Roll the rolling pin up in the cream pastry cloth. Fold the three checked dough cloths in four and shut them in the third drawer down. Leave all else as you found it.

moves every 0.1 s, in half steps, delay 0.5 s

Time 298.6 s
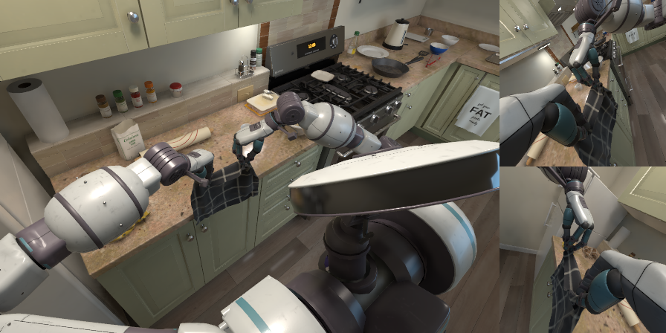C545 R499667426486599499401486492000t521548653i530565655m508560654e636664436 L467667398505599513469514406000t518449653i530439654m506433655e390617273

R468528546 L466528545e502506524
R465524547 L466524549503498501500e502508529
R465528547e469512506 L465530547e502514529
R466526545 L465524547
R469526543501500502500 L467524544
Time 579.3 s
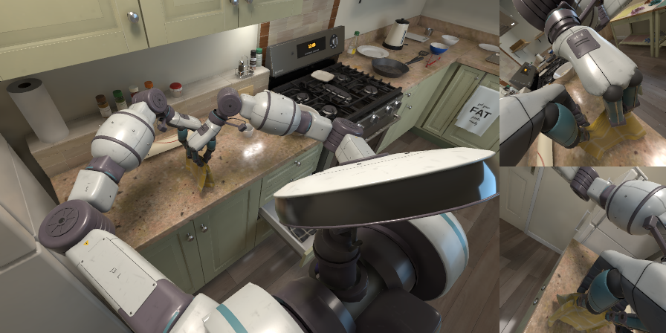C545 R460671429494600506416498446000t520547654i528566654m503562655e591649445 L447673449499600499416499446000t521455654i530437655m506437654e405635329

R503492448500494500500e494492501 L497490446500494500500
R503492445500494500500 L497490442500494500500
R505494449 L500494443e475494448
R503496452499496498500 L499496450499496498500
R502498462 L498498460
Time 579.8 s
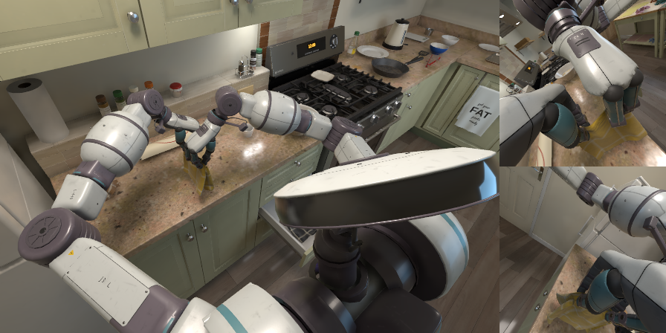C545 R460667420494600506419499442000t520547654i528566654m503561655e589648445 L447669439499600499419499442000t521455654i530437655m506437654e399634319

R501500474498496501500 L498500471499498498500
R501502486 L498502485
hold
hold
R501500502 L501500502
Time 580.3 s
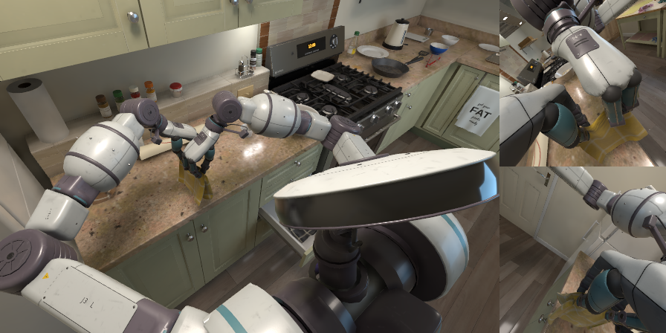C545 R461666408494600506421499439000t520547654i528566654m503561655e588647445 L447667426499600500421499438000t521455654i530437655m506437654e394633308

hold
hold
hold
hold
hold
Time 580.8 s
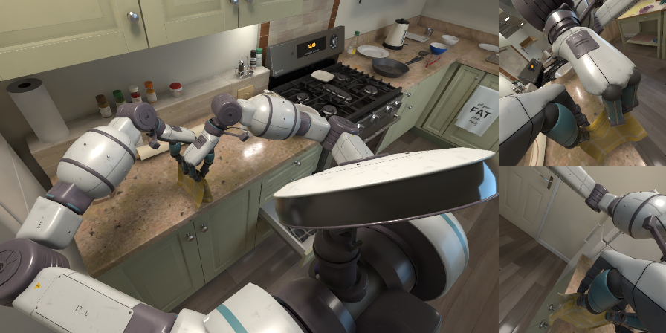C545 R461666405493600505422498437000t520547654i528566654m503561655e587648445 L447667422500600499422499438000t521455654i530437655m506437654e392633305

hold
hold
hold
hold
hold
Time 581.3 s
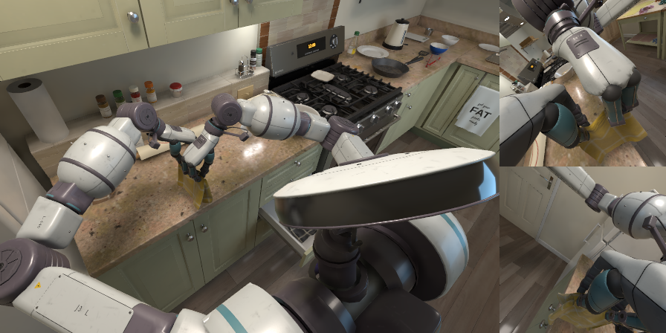C545 R461666405493600505422498437000t520547653i528566654m503561655e587648445 L447667422500600499422499438000t521455654i530437655m506437654e393633305

hold
hold
hold
B500499500
B499497500
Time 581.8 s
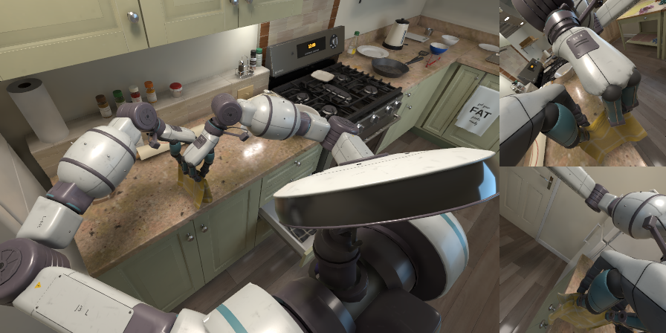C545 R461666405493600505422498437000t520547654i528566654m503561655e587648445 L447667422500600499422499438000t521455654i530437655m506437654e393633305

B498495500
B498493500
B497490500
B496487500
B495485500
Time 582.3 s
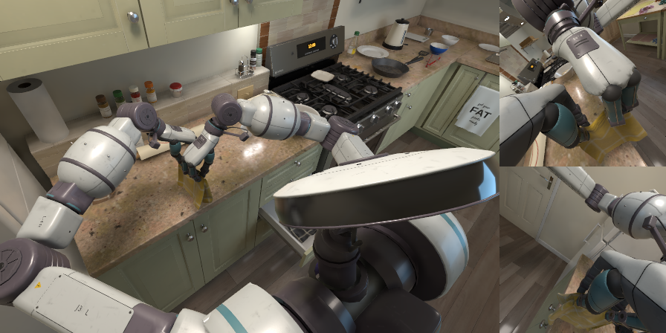C545 R461666405493600505422498437000t520547654i528566654m503561655e587648445 L447667422500600499422499438000t521455654i530437655m506437654e393633305

B495483500
B495481500
B494478500
B493476500
B492474500
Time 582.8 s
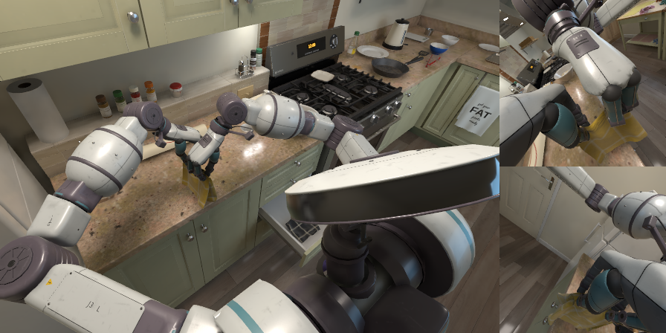C545 R467666407493600505422498437000t520547654i528566654m503561655e593648447 L452667424500600499422499438000t521455654i530437655m506437654e398633307

B491472500
B491470500
B491469500
B490467500
B490465500
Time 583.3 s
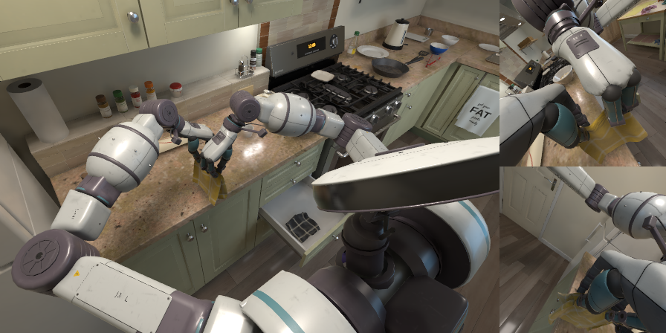C545 R478666411493600505422498437000t520547654i528566654m503561655e604648452 L464667429500600499422499438000t521455654i530437655m506437654e410633311

B489464501
B489463500
B488462500
B488461500
B488460501
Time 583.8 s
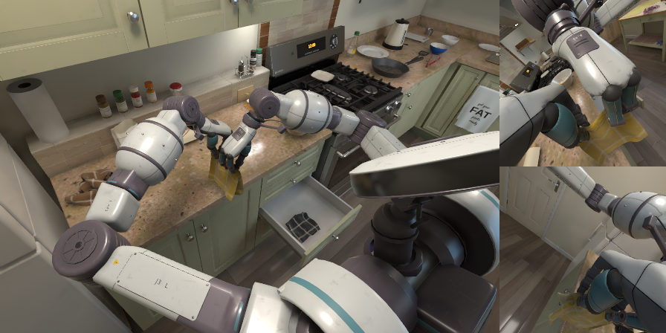C545 R494666417493600505422498437000t520547654i528566654m503561655e620648458 L480667435500600499422499438000t521455654i530437655m506437654e426633317

B488459500
B488458500
B487458500
B487458500
B487458500
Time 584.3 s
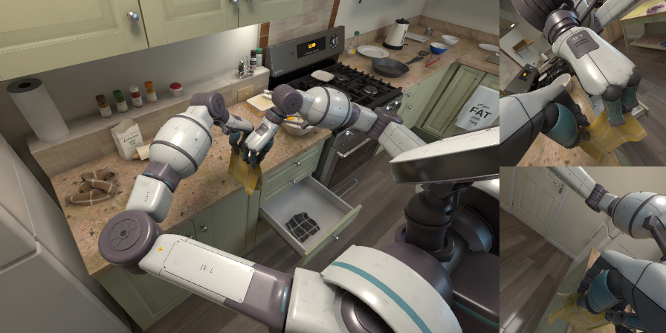C545 R512666424493600505422498437000t520547654i528566654m503561655e636648464 L497667441500600499422499438000t521455654i530437655m506437654e441633323

B488458500
B488458500
B488458500
B487459500
B488459500
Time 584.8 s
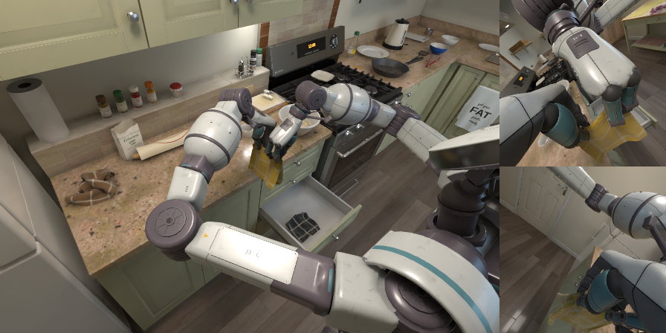C545 R535666433493600505422498437000t520547654i528566654m503561655e661648473 L521667450500600499422499438000t521455654i530437655m506437654e467633333

B488460500
B489461501
B489463500
B489464500
B489465500
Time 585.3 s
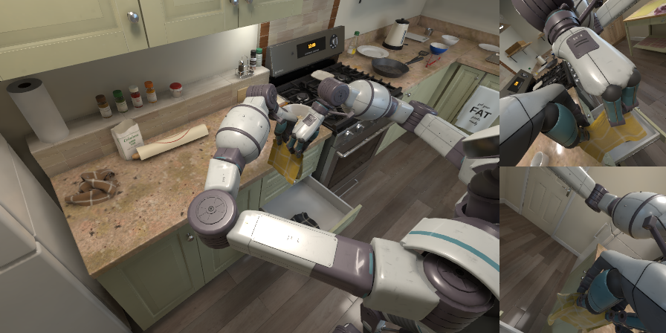C545 R556666441493600505422498437000t520547654i528566654m503561655e682648482 L542667459500600499422499438000t521455654i530437655m506437654e488633341

B490466501
B490468500
B491470500
B492472500
B492474500
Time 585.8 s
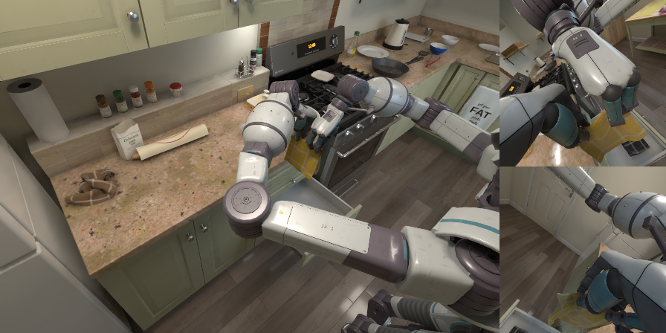C545 R573666447493600505422498437000t520547654i528566654m503561655e697648487 L559667465500600499422499438000t521455654i530437655m506437654e503633347

B493476500
B493478500
B494480500
B495482500
B496485500
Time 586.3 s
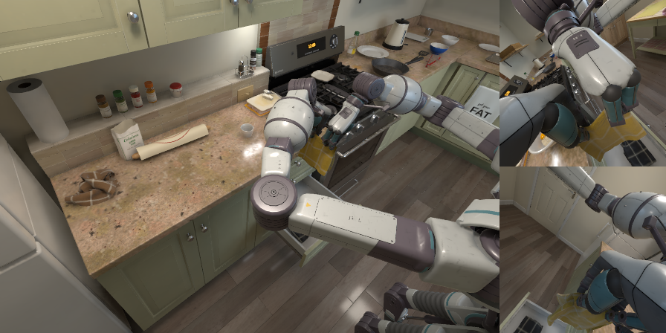C545 R590666454493600505422498437000t520547654i528566654m503561655e716648495 L576667471500600499422499437000t521455654i530437655m506437654e522633353

B496487500
B496489500
B497492500
B499495500
hold
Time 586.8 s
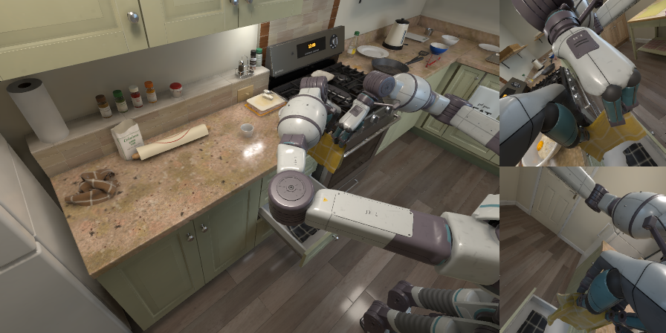C545 R599665457493600505422498437000t520547654i528566654m503561655e724648498 L585667475499600499422499437000t521455654i530437655m506437654e530633357

hold
hold
hold
hold
hold
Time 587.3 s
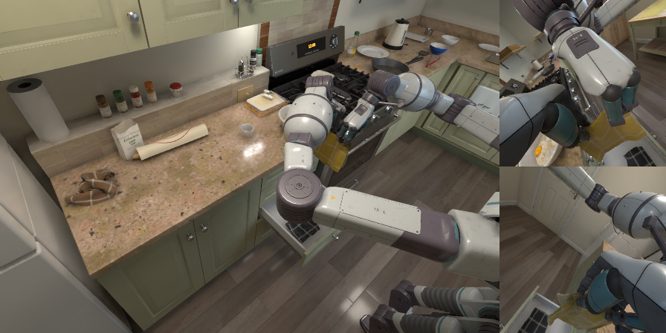C545 R604665459493600505422498437000t520547654i528566654m503561655e729648500 L589667477499600499422499437000t521455654i530437655m506437654e535633359

hold
hold
hold
R500502500 L500502500
R500508500e497518499 L500508500e500522504
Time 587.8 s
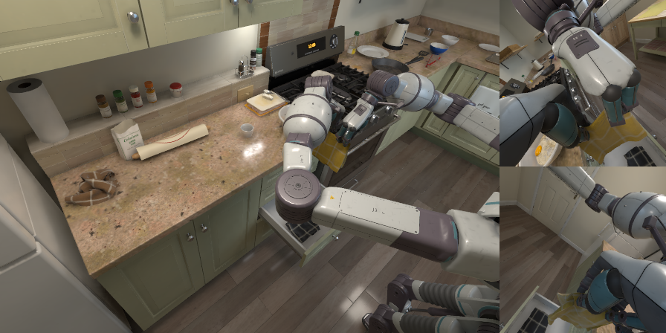C545 R603665459493600505422498437000t520547654i528566654m503561655e729648500 L589667476500600499422499437000t521455654i530437655m506437654e535633359

R500518500e493538499 L500518500e501546506
R500530500499500498500e489554501 L500532500499500498500e500564509
R498532501e488558502 L498534501e500568512
R498538501e489564504 L498540501e498574513
R500544500e489568504 L500544500e498578513
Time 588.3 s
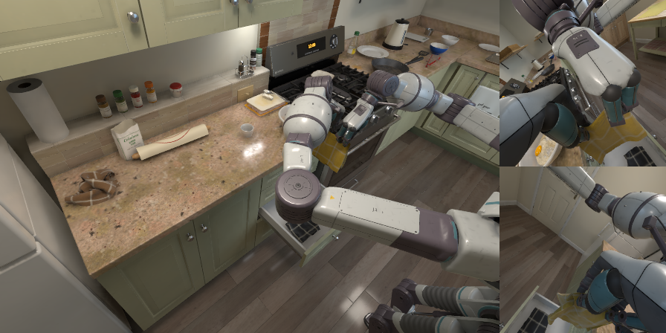C545 R603666459493600505422498437000t520547654i528566654m503561655e729649500 L589667477500600500422499437000t521455654i530437655m506437654e535634359

R502550499500500500500e490572503 L502550499498500501500e500582512
R502552499e491570500 L500552500e501580511
R500544500e492562502 L500546500e500568509
R500542500e490558503 L500542500e499562507
R500540500e490556503 L500538500e499560507
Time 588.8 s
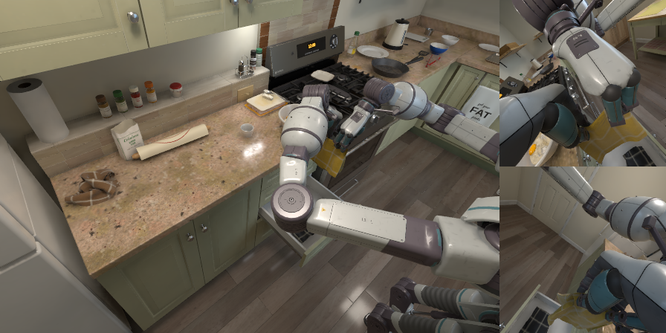C545 R603676459494600505422498437000t520547653i528566654m503561655e726665500 L589678477500600499422500438000t521455654i530437655m506437654e535653361

R499544498e492556502 L500542500e499562507
R500542500e492554502 L498542501e499558507
R500544500e494556501 L500544500e501560506
R500540500e494552501 L500542500e501556506
R500540500e494548501 L500538500e500552504
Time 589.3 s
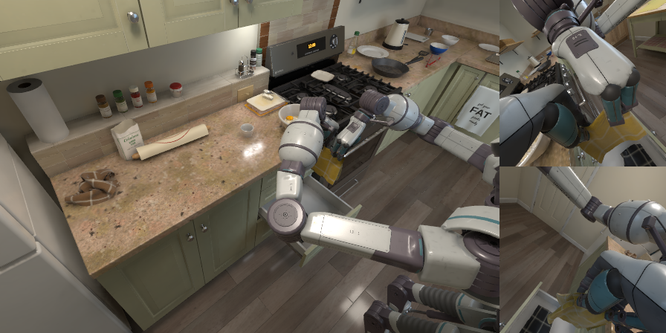C545 R603688459494600504422498437000t520547653i528566654m503561655e724682501 L589690476500600498422499437000t521455654i530437655m506437654e535672363

R500538500e495546503 L500538500e500550504
R500538500e495548503 L500538500e500552504
R500542500e494550501 L500544500e500554504
R500544500e496550500 L500544500e500554504
R500540500e495546503 L498538501e500550504
